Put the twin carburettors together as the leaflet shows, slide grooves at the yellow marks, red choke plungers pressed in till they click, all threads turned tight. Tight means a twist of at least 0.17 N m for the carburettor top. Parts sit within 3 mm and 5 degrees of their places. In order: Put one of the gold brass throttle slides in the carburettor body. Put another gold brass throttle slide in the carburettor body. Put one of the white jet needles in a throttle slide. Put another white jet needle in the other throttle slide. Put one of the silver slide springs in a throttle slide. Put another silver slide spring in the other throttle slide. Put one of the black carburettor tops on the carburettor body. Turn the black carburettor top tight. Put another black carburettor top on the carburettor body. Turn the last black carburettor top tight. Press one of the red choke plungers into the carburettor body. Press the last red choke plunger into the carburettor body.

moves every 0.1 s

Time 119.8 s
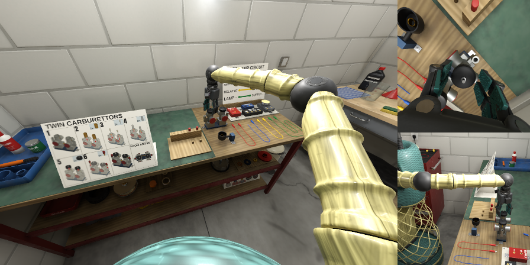C539 R518609451500600500428500569057e589541355

hold
hold
R499500500500510500500e496492499
R499500500500531500494
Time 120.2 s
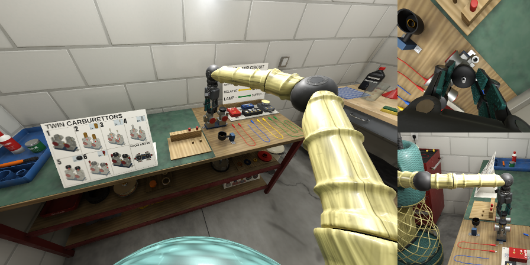C539 R518609452499600500432500573048e588540355

R499500500500547500500
R500500500500552500500
R500500500500552500500e494488498
R500500499499552500500
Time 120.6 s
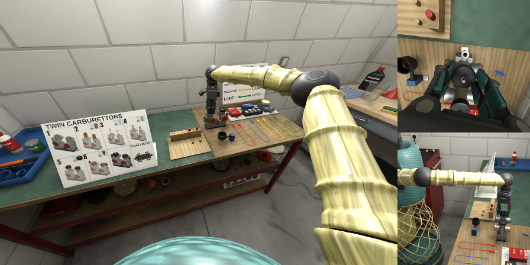C539 R518610452500600500500500600048e586535354

R500500499500552500500
R499500499500552500500
R499500499499552501500
R499500499500553501500
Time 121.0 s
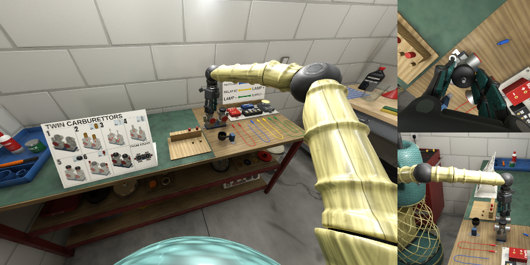C539 R518610452500600500571500570048e584531353

R499500499500553501500e491487497
R499500499499552501500
R499500499499552501500
R499500499499553501500
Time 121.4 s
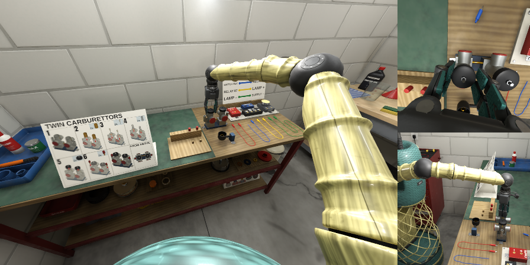C539 R518609452500600500600500499048e580525352

R499500499500554501500
R499500499500555501500e488486497
R498500499500555501500
R498499499500555501500
